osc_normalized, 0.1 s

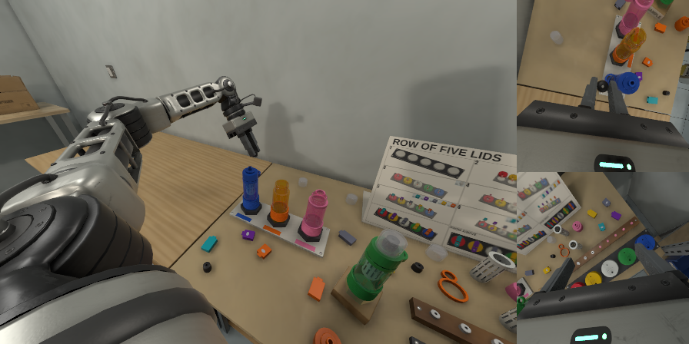R 461 -359 1109, 49 -9 -87, -17 -99 0, 110. L 468 440 1016, 14 -48 -87, -96 -28 -1, 21. Base. Head 44 33. Camera 104 62 1276, 60 58 -55, 70 -71 0

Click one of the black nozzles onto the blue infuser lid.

[0.000, 0.000, 0.000, 0.000, 0.000, 0.000, -1.00, -0.065, -0.045, -0.012, -0.005, 0.004, -0.097, 1.00, 0.000, 0.000, 0.000, 0.000, 0.000]
